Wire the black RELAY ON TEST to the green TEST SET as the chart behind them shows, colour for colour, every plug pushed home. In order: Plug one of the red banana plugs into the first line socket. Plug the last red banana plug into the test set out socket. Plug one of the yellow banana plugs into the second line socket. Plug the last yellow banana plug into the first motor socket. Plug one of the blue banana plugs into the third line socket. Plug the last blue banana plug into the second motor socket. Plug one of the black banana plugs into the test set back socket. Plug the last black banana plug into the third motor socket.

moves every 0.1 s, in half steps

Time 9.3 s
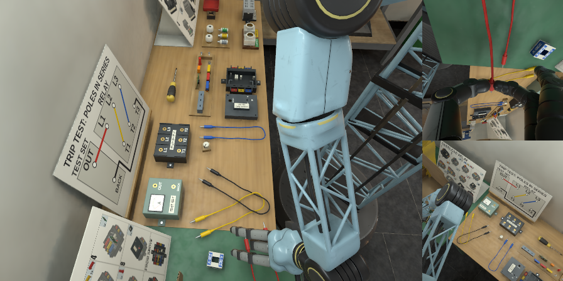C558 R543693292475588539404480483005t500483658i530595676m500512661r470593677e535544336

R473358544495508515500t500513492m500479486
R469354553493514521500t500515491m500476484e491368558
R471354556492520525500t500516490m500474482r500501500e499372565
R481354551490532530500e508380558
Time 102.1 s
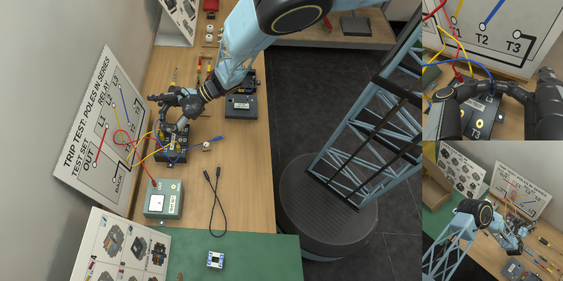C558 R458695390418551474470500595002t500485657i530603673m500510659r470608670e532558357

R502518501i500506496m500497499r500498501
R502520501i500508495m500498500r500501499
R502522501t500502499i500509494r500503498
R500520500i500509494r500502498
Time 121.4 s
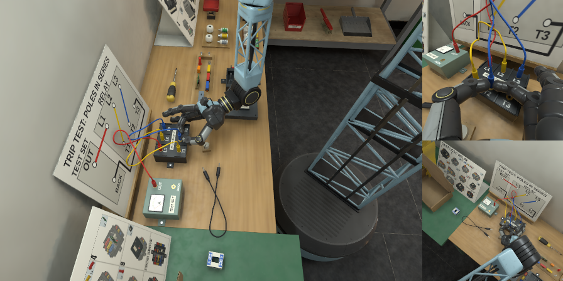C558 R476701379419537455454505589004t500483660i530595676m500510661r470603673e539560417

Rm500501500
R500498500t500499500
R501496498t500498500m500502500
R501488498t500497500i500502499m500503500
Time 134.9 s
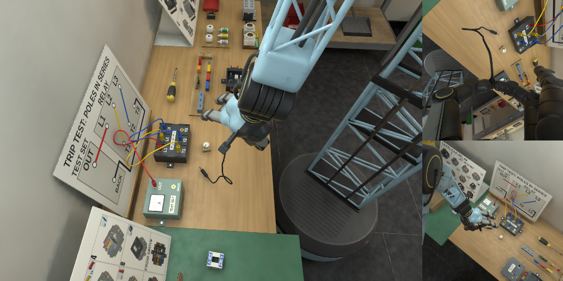C558 R522645349494594534428473563004t500484659i530594676m500512661r470594677e556468336

R523384476477560513500
R520382473477560513500
R515378467475560513500
R512374464475560513500e583404574
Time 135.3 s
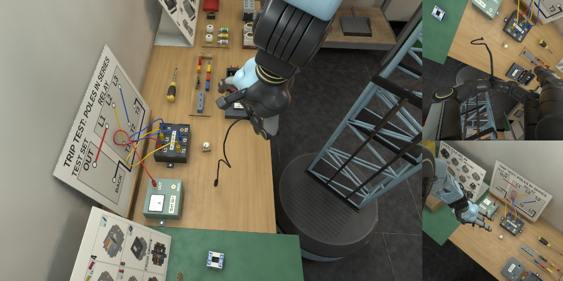C558 R526621343495598520463480591004t500484659i530594676m500512661r470594677e570446349

R508370463475562513500e591410573
R507370460473564512500
R513374456471564509500
R520390454472564507500
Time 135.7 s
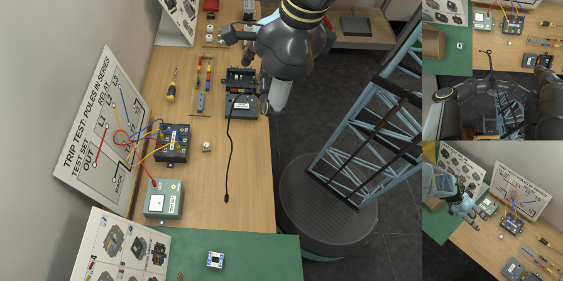C558 R528595334491599505507496600004t500484659i530594676m500512661r470594677e590429361

R525416458473566504500
R527448458473566499500
R524478460473566493500e523486520
R521498463473564487500
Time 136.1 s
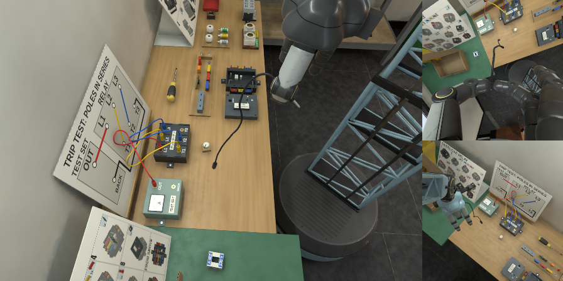C558 R534582326489599492551513585004t500484659i530594676m500512661r470594677e603422364

R515510467474564483500
R516526472476562477500
R517546476476554471500
R515568482477546467500e413546519
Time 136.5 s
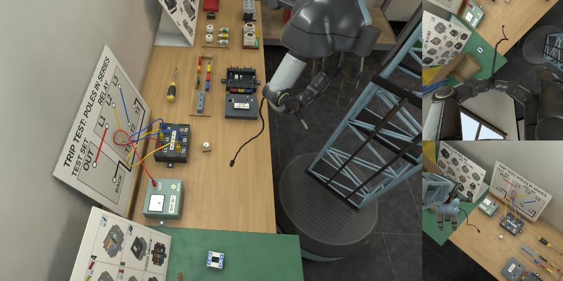C558 R538587319497598479584514553004t500484659i530594676m500512661r470594677e597424367

R506586489482540466500e396562520
R499596489486536474500e396568509
R492600491494528487500e408568498
R481600494501522503500e420564481
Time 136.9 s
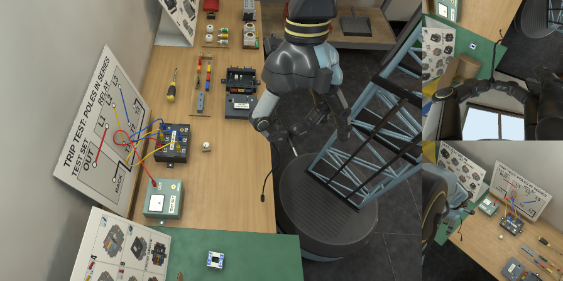C558 R539606317507595469596502529004t500484659i530594676m500512661r470594677e577437368

R462600493507518511500e429564459
R444600496514510520500
R432602496522498529500
R429596497526488534500
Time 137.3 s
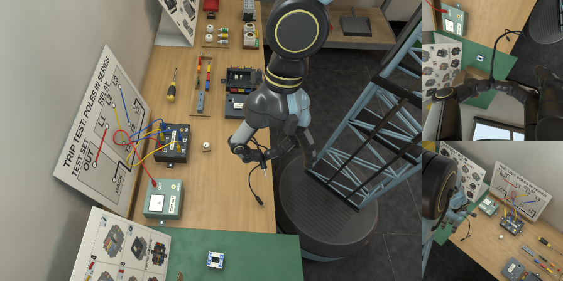C558 R528626316495597477597511523004t500484659i530594676m500512661r470594677e564451357

R432588500528482535500
R432580502531480534500e480570385
R424584506535478535500e482584380
R418592510542474539500e480602379
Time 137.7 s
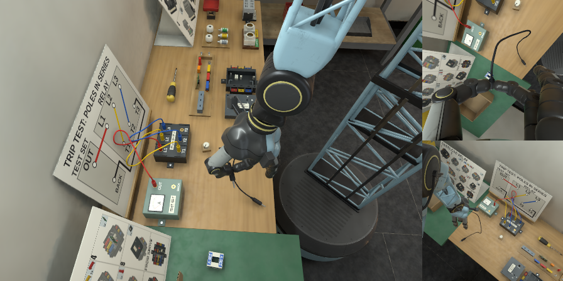C558 R513644318475597495588525540004t500484659i530594676m500512661r470594677e557466336

R420594513543470540500
R425588515546468539500e485622396
R429582516544468538500e476626427
R436578521545468536500e468628457
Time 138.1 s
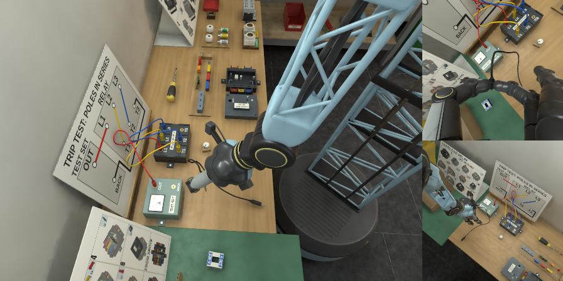C558 R497662321450586514569529566004t500484659i530594677m500511661r470594677e553490317

R441576524545468534500e472630465
R442574527543466534500e471638480
R447570526543466534500e475640487
R449564527542466533500e482640492
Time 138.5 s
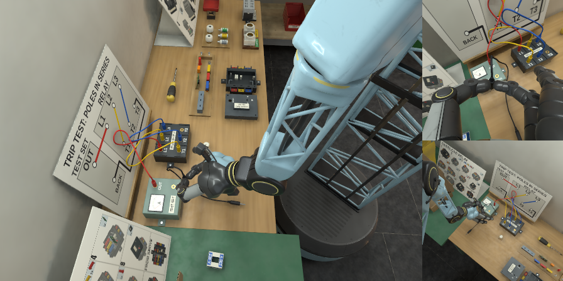C558 R484677327429566523545518587004t500484659i530594677m500511661r470594677e547516313

R452556524538468530500e499632478
R456548519531470527500
R466536512523478520500
R478530507514486513500
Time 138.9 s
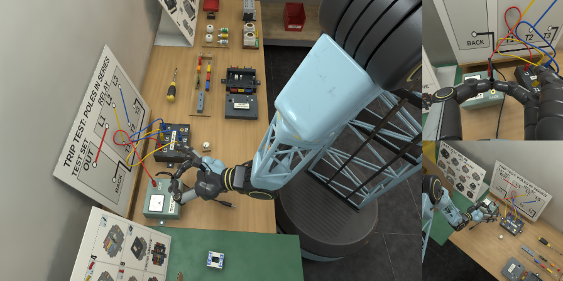C558 R475686331415548521525502597004t500484659i530594677m500511661r470594677e547539309

R488518504508492509500
R497512503t500516489m500476483
Rt500514491i500499500m500478486
Rt500511493i500497501m500483490r500498500
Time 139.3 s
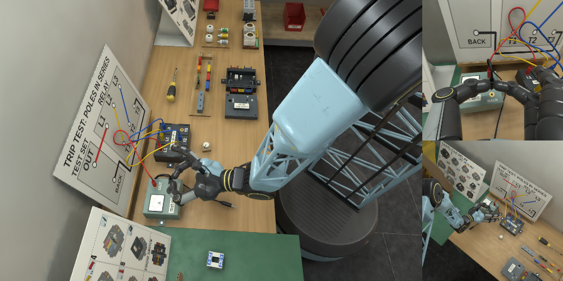C558 R473689332412544519522500598004t500484659i530594677m500511661r470594677e548545308

Rt500508494m500487492
Ri500500501
Rt500508495i500501500r500501500
hold
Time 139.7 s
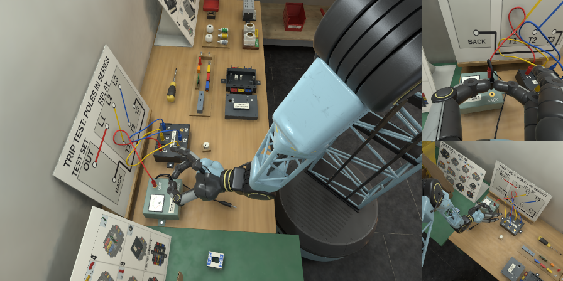C558 R473689332412544519522500598005t500483658i530593677m500511661r470592677e548545308

hold
R502506501499500496500i500501499r500501499
R501512503497500490500
R503514503496502488500
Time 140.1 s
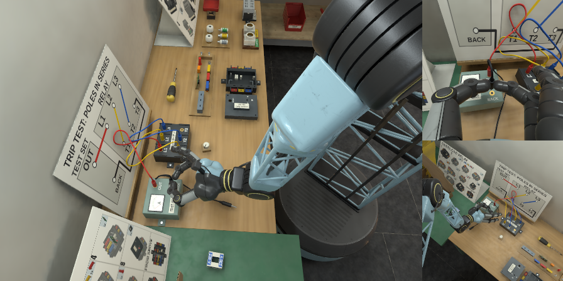C558 R474690332413546519522500598005t500483659i530593677m500511661r470594677e548544309

R503514505497502490500t500509494i500501500m500486491
R501512503t500508495i500501500m500487492
R497512501
R498512499
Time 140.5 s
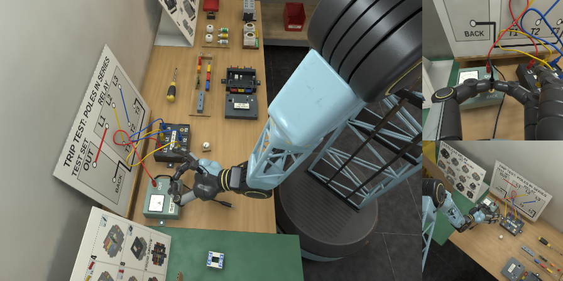C558 R474693332416550519523501597005t500483659i530595676m500511661r470594676e547544311

R499514502
R500516500
R500516500
Rt500510494m500485490
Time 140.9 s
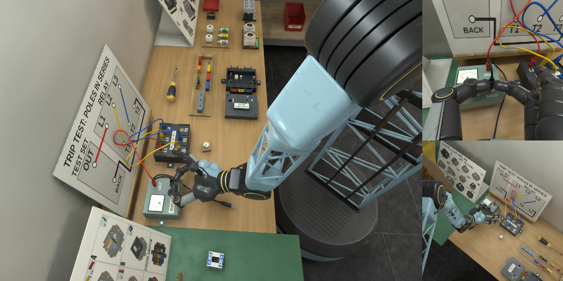C558 R474696332416550519523501597005t500483658i530595676m500512661r470594676e547547311

R500506500t500512493m500482488
Rt500513492m500480487
Rt500515491m500477485
Rt500516490m500475483
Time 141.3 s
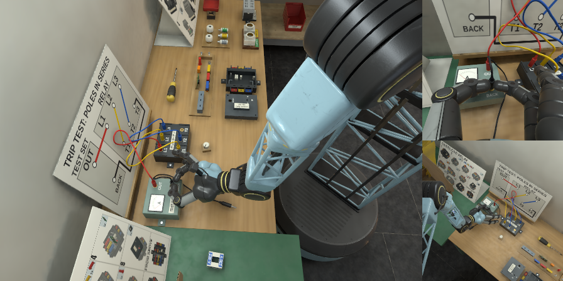C558 R474696332416550519523501597005t500483659i530595676m500512661r470594676e547547311

Rt500517489m500474481
hold
hold
Rt500509495m500486492
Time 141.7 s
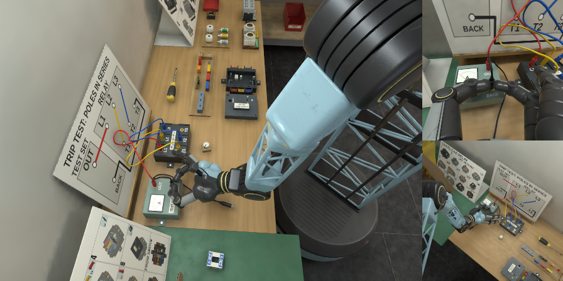C558 R474696332416550519523501597005t500484659i530595676m500511661r470594676e547547311

R502500501t500500499m500499500
Rt500499500m500501500
R500500500
Rt500498500m500502500
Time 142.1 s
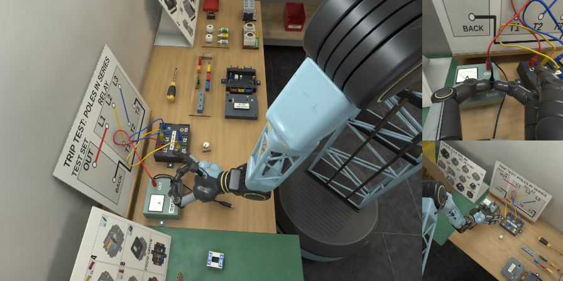C558 R474696332416550519523501597006t500483658i530595676m500512661r470594676e547547311

R500498500i500502499m500502500r500502499
R500492500t500497500i500505497m500504500r500506498
R498486499t500499500i500517491r500515492
R494484500t500500499i500520488m500502499r500517491
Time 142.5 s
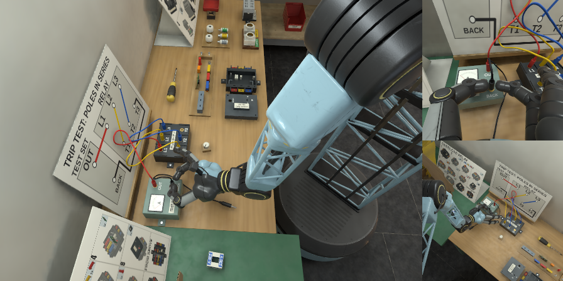C558 R474695332416550519522501597012t500481658i530605671m500516661r470604672e546546311

R492486499i500519488r500516490
R489490501t500501500i500514490r500515489
R492494499t500501500i500509493r500512491
R494498500i500505496
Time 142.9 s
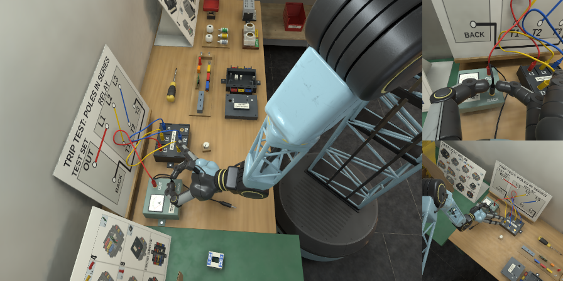C558 R472693332416550519523501597011t500482658i530622659m500516660r470622659e546544311

Ri500502498r500504496
Ri500502498
Rr500501499
Rt500502500m500498500
Rt500501500m500499500
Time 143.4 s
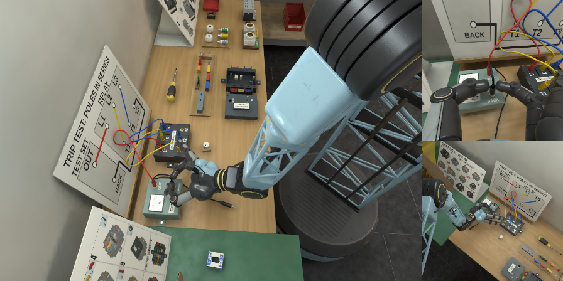C558 R471693332416550519523501597009t500482658i530625657m500515660r470625657e546544312

Rt500504498i500498502m500494497r500497502
Rt500501500i500500499m500499500r500500501
Rt500501500i500499500m500498500
Rt500504498i500497503m500493497r500497503
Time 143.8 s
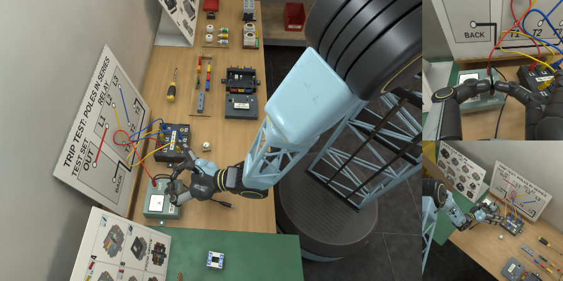C558 R471693332416550519523501597005t500484657i530623658m500513659r470624657e546544312

Rt500509495i500494505m500486492r500493506
Ri500492506r500492506
Rt500507497i500490508m500489494r500492506
R502502501i500494505m500490495r500492506
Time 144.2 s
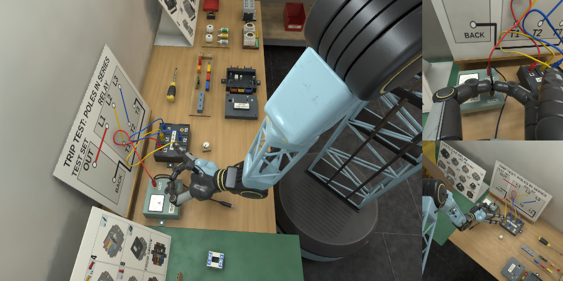C558 R471693332416550519523501597002t500486657i530611668m500511659r470615665e546544312

R502504501t500503499i500496502m500495498r500492505
R502508501t500502500i500499501m500496499r500492505
R503512499r500492505
R502516501i500498501m500497499r500493504
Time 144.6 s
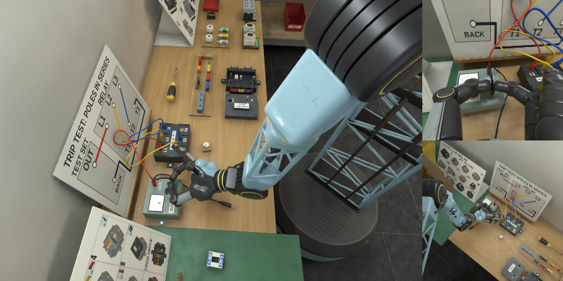C558 R471694332415550519523501597002t500486657i530609669m500512660r470605671e546545312

R502520501t500502500i500501499r500496502
R502520501t500501500i500503498r500501500
R502520501i500502499m500497499r500504498
Ri500501499r500504498
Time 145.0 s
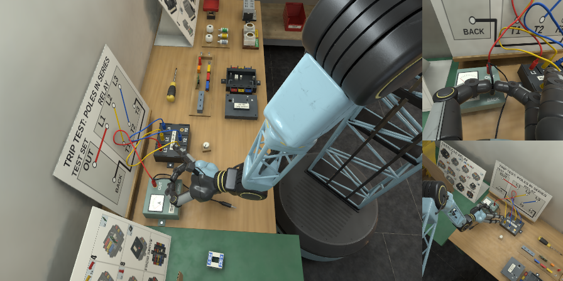C558 R471695332415550519523501597003t500486657i530611668m500512659r470605671e546547312

Ri500502498m500496499
Rt500502499i500501499m500495498r500499500
Rt500503499i500496502r500496502
R503512499i500492505r500494503
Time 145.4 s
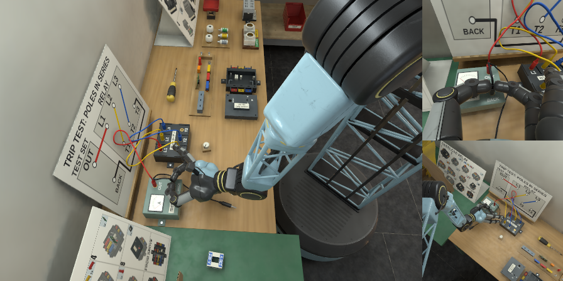C558 R471695332416550519522501597003t500486657i530609669m500512659r470604672e546547312

Ri500492505m500494498r500493504
Ri500492505r500493503
Ri500494503r500495503
Rr500497501
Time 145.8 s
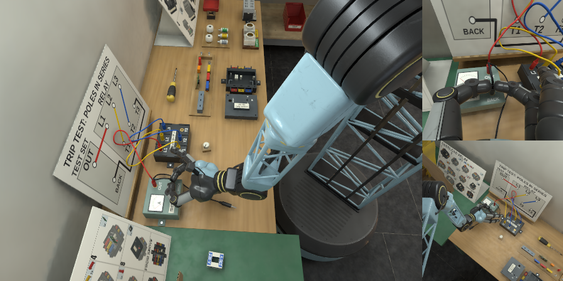C558 R471695332416550519523501597003t500486657i530600674m500512659r470597675e546547312

R502508501t500500499i500505497m500498499r500506497
R500506500t500494500i500516490m500505500r500518489
R500504500t500491501i500519488m500509501r500522487
R500502500t500491502i500516489m500510502r500517489
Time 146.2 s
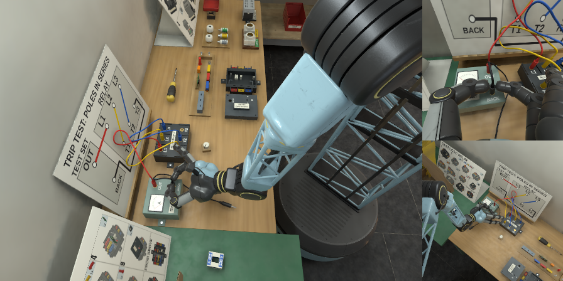C558 R471696332416550519522501597014t500480657i530615665m500518659r470615665e546547312

R498496499t500493501i500512490m500508501r500512491
Rt500497500m500503500r500508493
Rt500499500
hold
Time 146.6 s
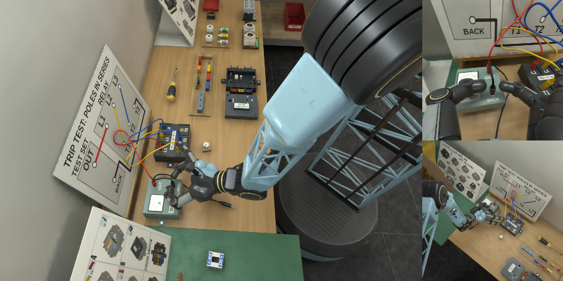C558 R471695332416550519523501597023t500476658i530624657m500522660r470624657e546547312

hold
hold
R518490496
R535478489e508476482
R548470476e513468473
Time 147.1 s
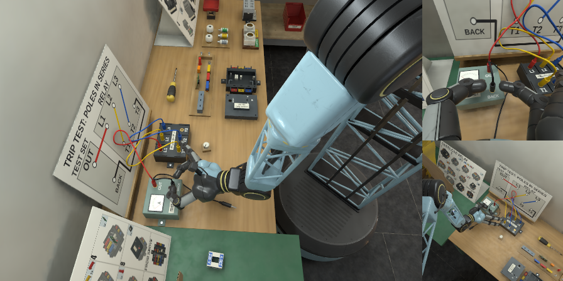C558 R474693331416550519522501597023t500476658i530624657m500522660r470625657e547544311

R549468466501500498500e520462465
R548458457499500496500
R547450455497500490500
R541444467494502479500e521404475
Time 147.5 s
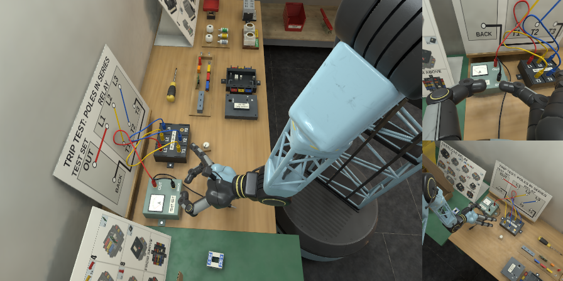C558 R485685323417553518522501598023t500476658i530624657m500522660r470625657e550533304

R529434482489502469500e526380479
R525434494488502460500e529368489
R525446500489502452500e507372528
R528464503490502444500e494384555
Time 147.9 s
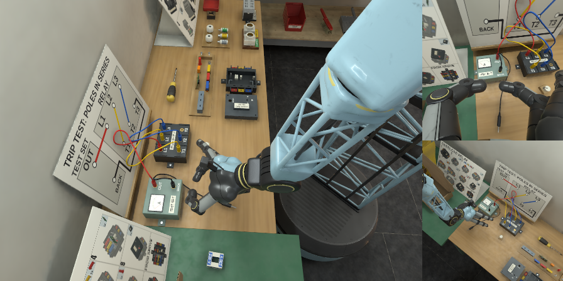C558 R491674321434573514524502597023t500476658i530624657m500522660r470625657e554509303

R528476505486504440500e486406567
R530484504486506442500
R533488503485508444500
R533494503486508442500
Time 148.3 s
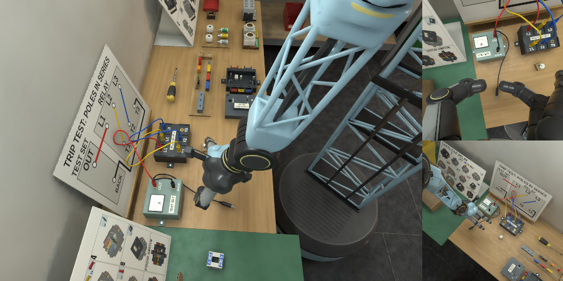C558 R499670321466594508529502596023t500476658i530624657m500522660r470625657e552494314

R531500502486508442500e482496534
R533508503486506440500e466518550
R536520506487504439500e448542571
R535534508490502437500e439570581
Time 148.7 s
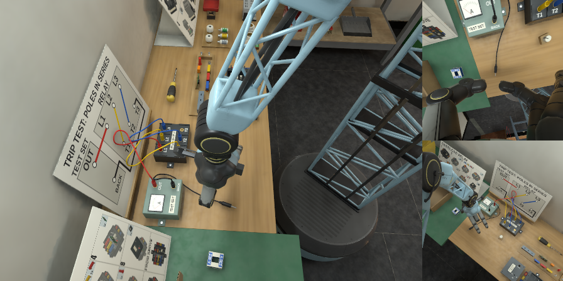C558 R507672321506600500533498594023t500476658i530624657m500522660r470625657e547496323

R529552508494500443500
R523568506497496453500
R517576499498494468500
R511574499498496480500
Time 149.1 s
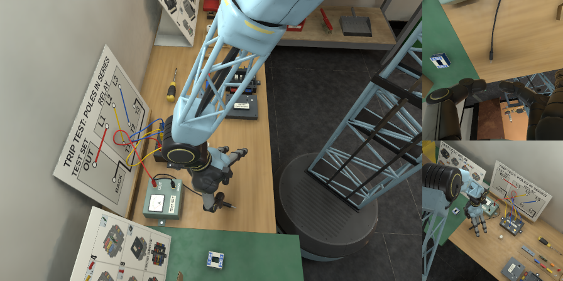C558 R513684321538593498530490595023t500476658i530624657m500522660r470625657e538517330

R508572503499496489500
R505570504499496491500
R504560499
R503544499499500496500
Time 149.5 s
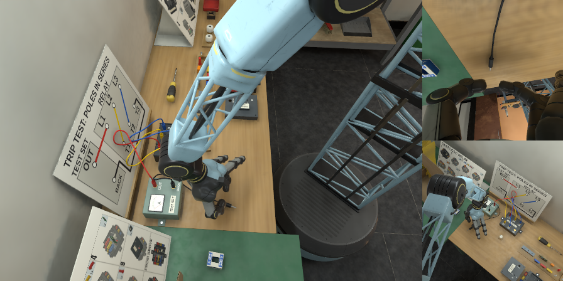C558 R514698321545590499526488596023t500476658i530624657m500522660r470625657e537534331

hold
R499506502
hold
hold
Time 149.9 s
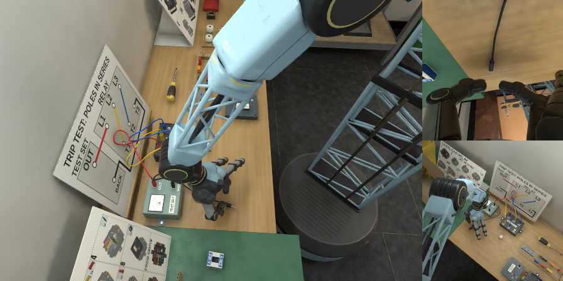C558 R514701322545589499527488596023t500476658i530624657m500522660r470625657e537538331

hold
hold
hold
R501526503500504500500
R501552504500508500500
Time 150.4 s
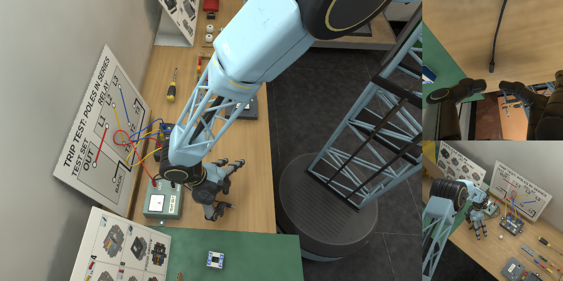C558 R514704322545589498528488595023t500476658i530624657m500522660r470625657e537539331

R503562505500508500500
R499550502500506500500
R502540501499504502500
R500530500
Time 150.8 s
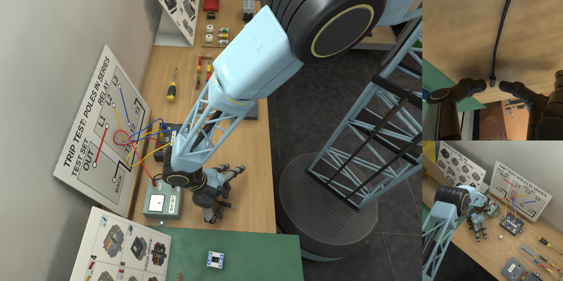C558 R514714322545589496532488594023t500476658i530624657m500522660r470625657e537550333

R500518500
hold
hold
R502504501
R502506501
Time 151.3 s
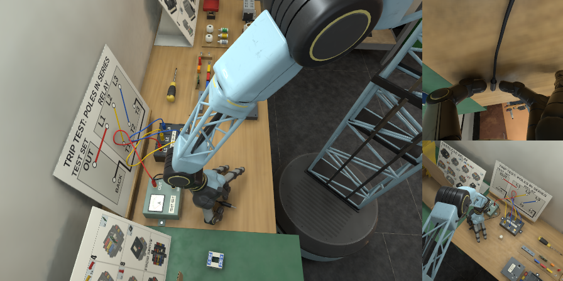C558 R514716322545589496532488594022t500477657i530624657m500522660r470625657e537552333

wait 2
R501502503t500501501m500499500
Rt500504501m500495500
hold
Rm500495500
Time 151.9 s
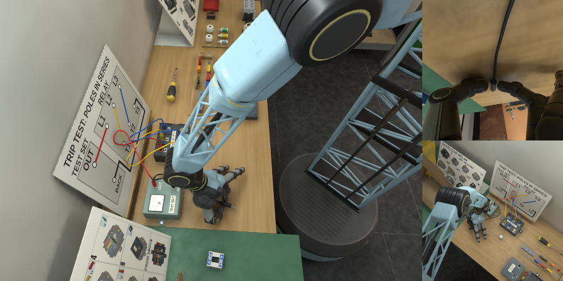C558 R514716322545589496532489594015t500480657i530624657m500518660r470625657e537552333

Rt500503501m500495500
Rm500495500
Rt500503500m500495500
Rt500503500m500495500
